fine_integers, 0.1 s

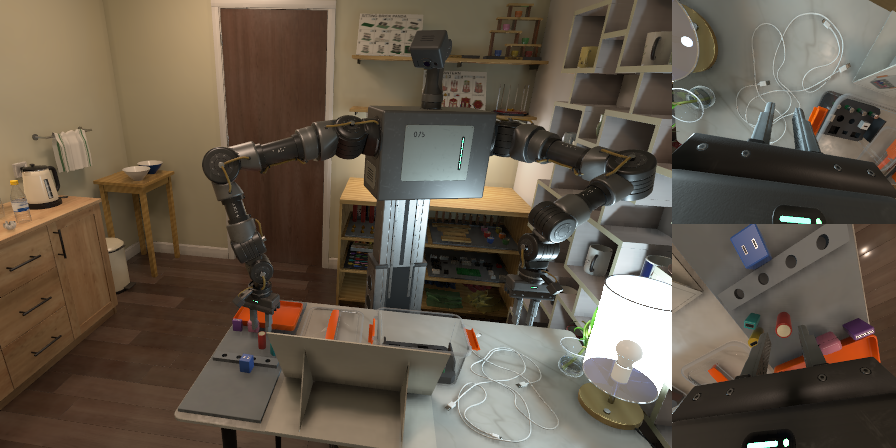R 183 -536 88, 0 0 -100, -54 -84 0, 39. L 448 158 233, 8 -5 -100, -23 -97 3, 26. Base. Camera 1248 -516 838, -92 18 -36, 18 98 3
18344,-53628,8823,30115,-8920,-37,3906,44817,15796,23296,30792,-3533,1340,2616,0,0,0

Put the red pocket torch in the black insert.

18323,-53548,7304,30112,-8914,-50,3906,44832,15804,23282,30790,-3532,1335,2616,2,-9,0
